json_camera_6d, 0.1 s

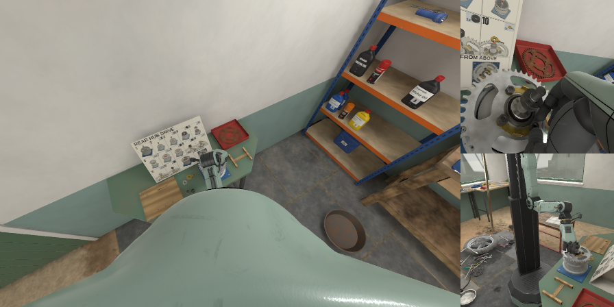R -76 69 960, -3 60 80, 32 -75 57, 5, tips 23 39 129, 24 74 131, 8 53 89, -13 48 79. Base. Head -3 58. Camera 992, 0 -53 -85
{"arm": {"position": [-0.076, 0.069, 0.960], "rotation": [-0.946, -0.273, 0.172, 0.322, -0.755, 0.572], "gripper": 0.005, "thumb": [0.023, 0.039, 0.129], "index": [0.024, 0.074, 0.131], "middle": [0.008, 0.053, 0.089], "ring": [-0.013, 0.048, 0.079]}, "base": [0.000, 0.000, 0.000], "head": [-0.055, 1.013]}

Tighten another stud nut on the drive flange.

{"arm": {"position": [-0.076, 0.069, 0.960], "rotation": [-0.944, -0.280, 0.176, 0.330, -0.752, 0.571], "gripper": 0.002, "thumb": [0.023, 0.042, 0.129], "index": [0.025, 0.071, 0.131], "middle": [0.008, 0.053, 0.090], "ring": [-0.013, 0.048, 0.080]}, "base": [0.000, 0.000, 0.000], "head": [-0.054, 1.013]}
